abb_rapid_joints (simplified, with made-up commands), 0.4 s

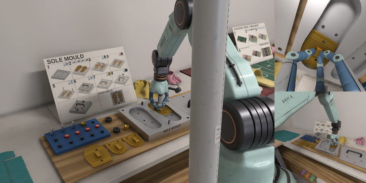R joints 19 44 87 3 40 -111, 521 -194 46, 2 -1 -100, 1 100 -1, 7, tips 0 -24 146, 5 3 146, -5 3 146. Torso joints 280. Base. Camera -297 527 657, 73 -53 -44, -58 -82 3
MoveAbsJ [19.4,43.9,87.3,3.2,40.3,-110.8], v10, fine, tool0;
g_MoveTo 7.4;
Set_thumb [0.0,-23.6,145.6];
Set_index [5.1,2.7,145.6];
Set_middle [-5.1,2.7,145.7];
Set_torso [279.7];
Set_base [0.0,0.0,0.0];

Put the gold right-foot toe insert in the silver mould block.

MoveAbsJ [19.4,44.1,87.3,3.1,40.1,-110.8], v10, fine, tool0;
g_MoveTo 4.1;
Set_thumb [0.0,-18.6,143.6];
Set_index [-1.9,-1.3,141.6];
Set_middle [1.9,-1.3,141.7];
Set_base [0.0,-0.2,0.0];
